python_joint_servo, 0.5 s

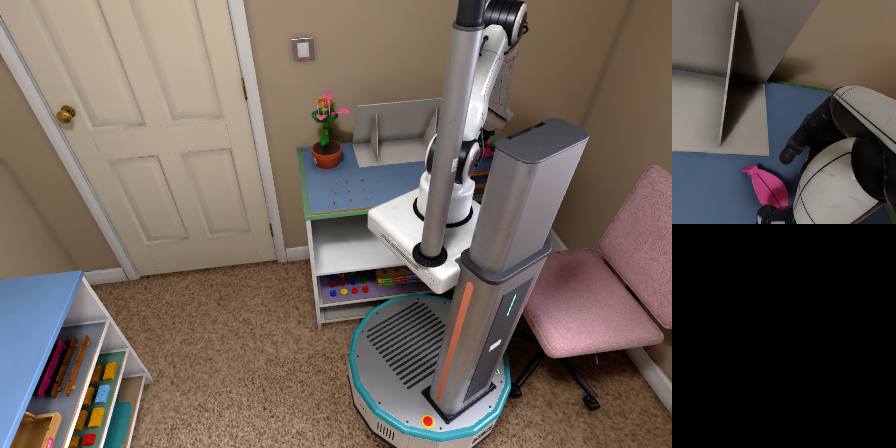R joints 65 34 120 -65 -27 72, 404 -447 841, 20 18 -96, 66 -75 0, 34, tips 21 28 177, 22 104 178, 8 62 106, -14 57 94, -30 55 85. Torso joints 576. Base. Camera -574 730 1766, 64 -37 -67, -53 -85 -4
arm.servo_j([1.137, 0.592, 2.092, -1.129, -0.474, 1.264])
arm.gripper.move(0.034)
arm.move_thumb(0.021, 0.028, 0.177)
arm.move_index(0.022, 0.104, 0.178)
arm.move_middle(0.008, 0.062, 0.106)
arm.move_ring(-0.014, 0.057, 0.094)
arm.move_little(-0.030, 0.055, 0.085)
torso.move(0.576)
base.move(0.000, 0.000, 0.000)

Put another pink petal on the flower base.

arm.servo_j([1.078, 0.552, 2.220, -0.381, -0.430, 0.914])
arm.move_little(-0.030, 0.056, 0.084)
